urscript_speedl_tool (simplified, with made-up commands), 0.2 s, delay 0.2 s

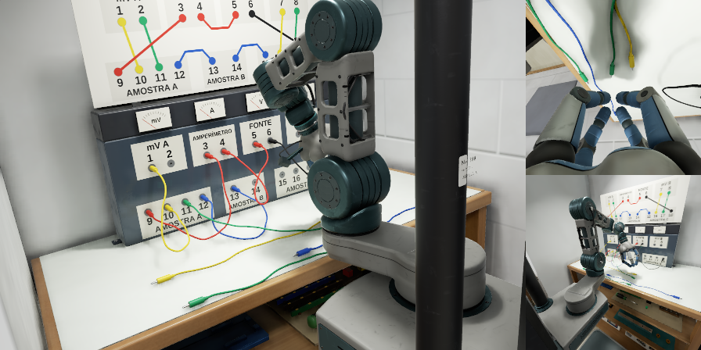R 165 327 1003, 46 88 13, 39 -34 86, 19, tips 0 -19 157, 19 0 157, 0 19 158, -19 0 157. Base. Camera 441, -3 28 96, 99 10 0

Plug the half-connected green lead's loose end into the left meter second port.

speedl(in_tool([0.002, -0.007, 0.048, 0.03, -0.03, 0.06]), a=5)
rq_move(224)
set_thumb([0.000, 0.000, 0.000])
set_index([0.000, 0.000, 0.000])
set_middle([0.000, 0.000, 0.000])
set_ring([0.000, 0.000, 0.000])
set_base([0.000, 0.000, 0.00])
